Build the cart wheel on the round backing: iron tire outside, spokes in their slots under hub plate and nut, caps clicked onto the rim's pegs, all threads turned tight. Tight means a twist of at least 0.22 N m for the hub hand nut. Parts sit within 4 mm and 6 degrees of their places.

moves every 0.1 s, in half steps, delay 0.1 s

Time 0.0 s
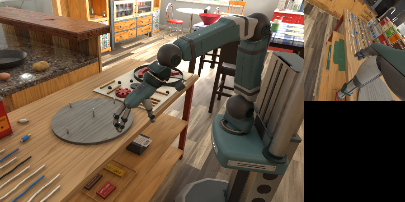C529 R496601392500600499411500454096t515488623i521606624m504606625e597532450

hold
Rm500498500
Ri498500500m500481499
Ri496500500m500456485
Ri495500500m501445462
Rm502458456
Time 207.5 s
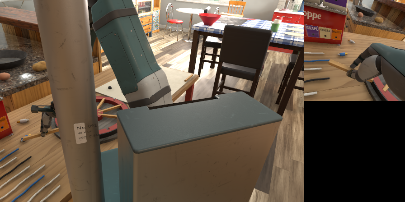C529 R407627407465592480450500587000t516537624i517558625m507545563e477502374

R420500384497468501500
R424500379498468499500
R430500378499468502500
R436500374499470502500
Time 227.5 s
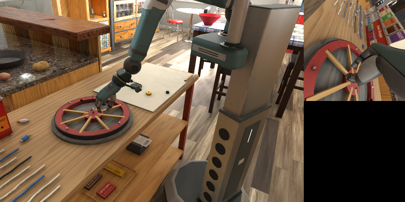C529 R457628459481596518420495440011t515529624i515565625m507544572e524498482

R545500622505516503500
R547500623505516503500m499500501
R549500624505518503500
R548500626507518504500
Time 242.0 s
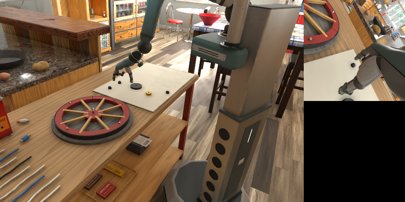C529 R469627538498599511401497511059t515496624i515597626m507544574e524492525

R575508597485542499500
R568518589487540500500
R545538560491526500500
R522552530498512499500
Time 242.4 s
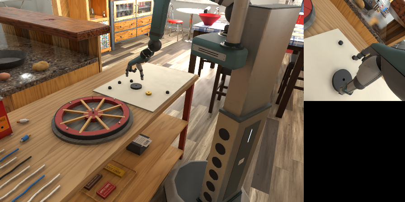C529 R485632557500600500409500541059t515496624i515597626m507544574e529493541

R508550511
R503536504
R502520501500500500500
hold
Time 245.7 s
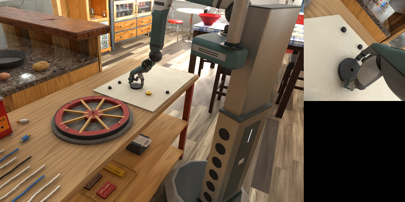C529 R485646558500600500410500543039t515510624i515585625m507544569e525506544

R500496500m500500497
R500482500
R500460500m500500497
R500434500
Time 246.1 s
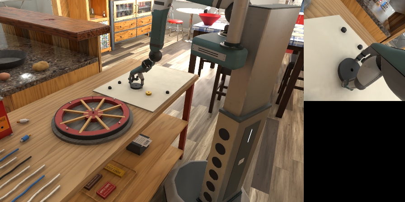C529 R485644558500600500410500543039t516510625i515585625m507544566e526505544

R497418494500498500500
R483426464500490500500t502539490m500501498
R468448433500482500500
R457474411500478500500
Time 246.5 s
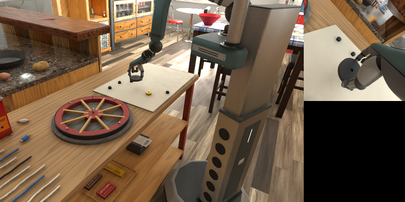C529 R484630555500600500408499540039t516510625i514585625m507544563e529491540

R450490403500476500500
R450496400500476500500
R452498399500476500500
R450498398500478500500
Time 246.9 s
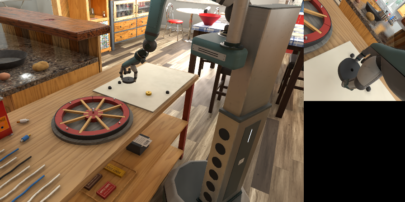C529 R474627536500600500403500524040t516510624i514585625m507545562e526489527

R451498396498478499500
R451498396500478500500
R450498398499478502500t501539491
R452496399499480502500
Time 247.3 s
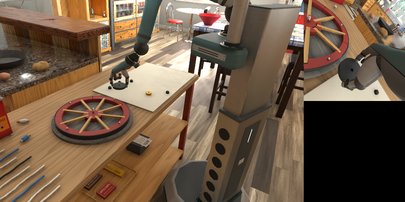C529 R464627516501600500400501507040t516510624i514585625m507545562e523491515

R452496399499482502500
R453496397499482502500
R452498399500482500500
R452498399500482500500
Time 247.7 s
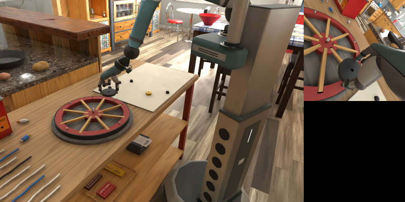C529 R453627495500600500400500493040t514510624i514585625m507545562e521495503

R453496402499484502500
R459496412499486502500
R467498427499490502500
R480508453499494502500
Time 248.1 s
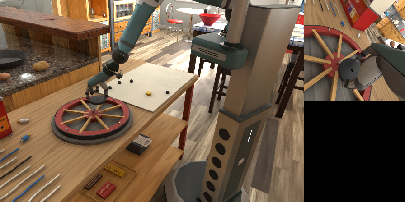C529 R444627475500600500402500481040t514510624i514585625m507545562e520502493

R494518478
R499514493500498500500
R499506497
hold
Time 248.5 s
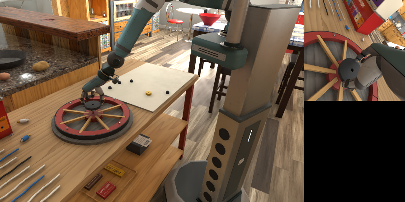C529 R441630469500600500402500478040t514510624i514585625m507545562e519507490

hold
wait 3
R502500501497502501500
R503504499497504501500
R502508501
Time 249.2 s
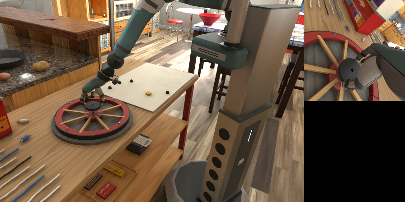C529 R441630468500600500402500478040t514510624i514585625m507545562e519507490

R500510500
R500514500
R500518500
R502520501
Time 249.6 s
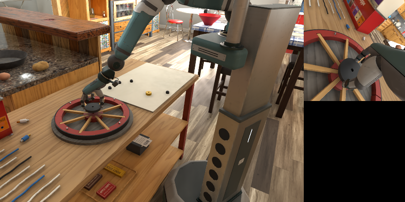C529 R441633468500600499402499479040t514510624i514585625m507545562e519509490

R502520501
R500514500
R502510501
R502506501
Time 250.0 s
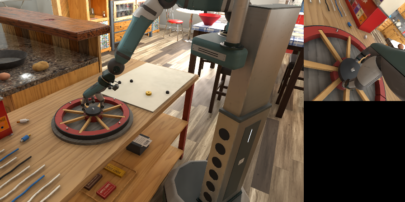C529 R441638468500600499402499479040t514510624i515585625m507545562e518513490

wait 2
Rt502530495i503469495
Rt500510500i501489500
Rt500499500i500501500
Rt500497500i500503500
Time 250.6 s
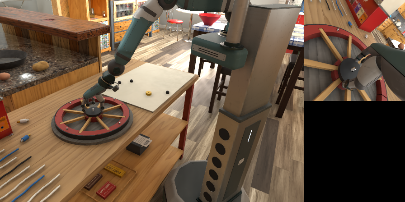C529 R441639468500600499402499479042t514509625i515586625m507545562e518514490

Rt500496500i500505500
R500500500t500485499i500514500m500499505
Rt501488499i501512500m500498507
Rt501493499i501503499m500499509
R502496501t501500500
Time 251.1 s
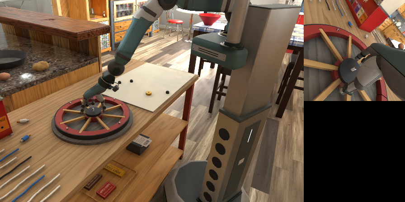C529 R441639468500600499402499479061t515496624i515600625m507543568e518514490

R502480501m499500505
R504460502500502500500t500509501i500496500
R519448519498506499500t500514500i500487500
R539448542496510500500i500487500
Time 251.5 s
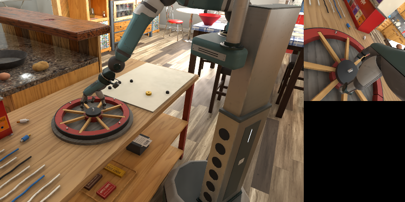C529 R441633469499600498402499480053t515501624i515594625m506543574e519510490

R565468569494518499500t500511500i500488500
R584488589494524499500t500504500i500496500
R591500597492526498500t501516499i501485499m501500498
R593502601492528498500t500503500i500497500m500501500
